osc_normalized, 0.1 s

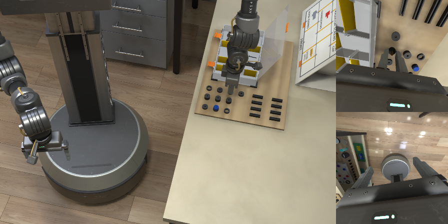R 519 -52 157, 0 0 -100, 0 -100 0, 110. L 196 602 35, 0 0 -100, 95 -30 0, 20. Base. Camera 1341 258 1554, -57 5 -82, 8 100 1

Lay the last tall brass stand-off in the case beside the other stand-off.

[0.000, 0.000, 0.000, 0.000, 0.000, 0.000, -1.00, 0.000, 0.001, -0.003, -0.005, 0.001, 0.000, 1.00, 0.000, 0.000, 0.000]
